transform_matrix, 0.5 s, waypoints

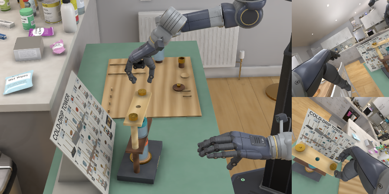R 491 -431 317, -1 4 -100, 32 -95 -4, 38, tips 15 20 124, 23 73 126, 6 74 126, -10 40 66, -21 39 60. L 712 -67 289, 26 -68 -69, -43 56 -71, 96, tips 15 12 123, 21 -106 124, 4 -106 125, -13 -107 122, -28 -104 102. Base. Camera 1501 203 1013, -72 -44 -54, -50 86 -3
right matrix: 0.946 0.323 -0.010 0.491 0.323 -0.945 0.038 -0.431 0.003 -0.040 -0.999 0.317; gripper: 0.038; thumb: 0.015 0.020 0.124; index: 0.023 0.073 0.126; middle: 0.006 0.074 0.126; ring: -0.010 0.040 0.066; little: -0.021 0.039 0.060
left matrix: -0.865 -0.432 0.256 0.712 -0.480 0.559 -0.676 -0.067 0.149 -0.707 -0.691 0.289; gripper: 0.096; thumb: 0.015 0.012 0.123; index: 0.021 -0.106 0.124; middle: 0.004 -0.106 0.125; ring: -0.013 -0.107 0.122; little: -0.028 -0.104 0.102
base: 0.000 0.000 0.000

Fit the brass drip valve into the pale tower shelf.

right matrix: 0.966 0.259 -0.009 0.432 0.259 -0.965 0.034 -0.459 0.000 -0.035 -0.999 0.298; gripper: 0.048; thumb: 0.015 0.015 0.124; index: 0.023 0.078 0.126; middle: 0.006 0.079 0.126
left matrix: -0.865 -0.432 0.256 0.712 -0.480 0.560 -0.676 -0.067 0.149 -0.707 -0.691 0.289
